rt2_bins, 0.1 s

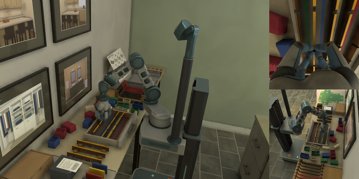R 472 28 853, -1 0 -100, -72 69 1, 7, tips 0 -13 156, 13 0 156, 0 13 156, -13 0 156. Base. Camera -83 1344 1749, 22 -88 -41, -96 -28 7

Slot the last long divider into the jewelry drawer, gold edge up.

0 128 128 125 128 128 128 255 128 128 128 128 128 128 128 128 128 128 128 128 128 128 128
